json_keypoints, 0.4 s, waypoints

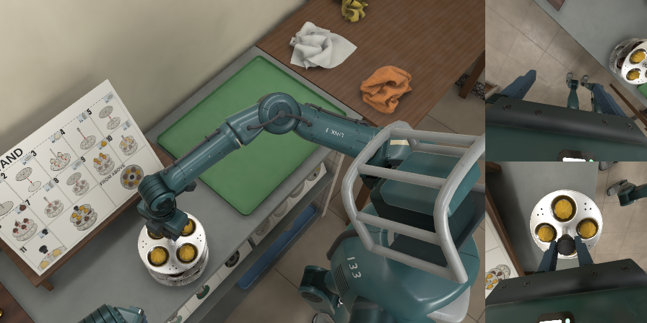R 544 12 193, 2 1 -100, -97 26 -1, 33. L 494 308 303, 0 0 -100, 0 -100 0, 110. Base. Camera 232 401 1292, 15 -49 -86, -96 -28 -1
{"right": {"points": [542.1, 10.7, 313.2, 569.5, 4.7, 193.6, 518.7, 18.4, 192.9]}, "left": {"points": [494.4, 307.8, 423.2, 494.5, 242.8, 303.3, 494.5, 372.8, 303.2]}, "base": [0.0, 0.0, 0.000]}

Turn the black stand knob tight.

{"right": {"points": [542.1, 10.2, 311.2, 563.6, 0.6, 191.3, 522.1, 21.5, 191.2]}, "left": {"points": [494.5, 307.8, 423.1, 494.5, 242.8, 303.1, 494.6, 372.8, 303.1]}}
